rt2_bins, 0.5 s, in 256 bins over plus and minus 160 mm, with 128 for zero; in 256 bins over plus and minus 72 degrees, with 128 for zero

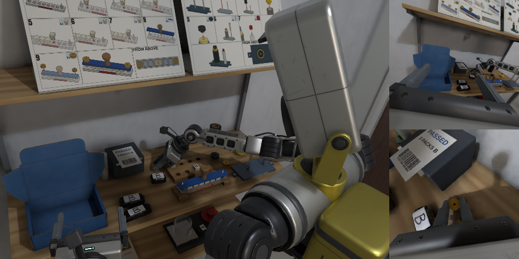R 635 -35 18, 43 47 -77, 74 -67 0, 24. L 326 359 262, 89 -44 -7, -45 -89 -4, 110. Base. Camera -123 526 774, 60 -60 -52, -66 -75 9

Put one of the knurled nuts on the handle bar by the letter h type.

0 112 127 150 128 128 128 255 128 128 128 128 128 128 0 128 128 128
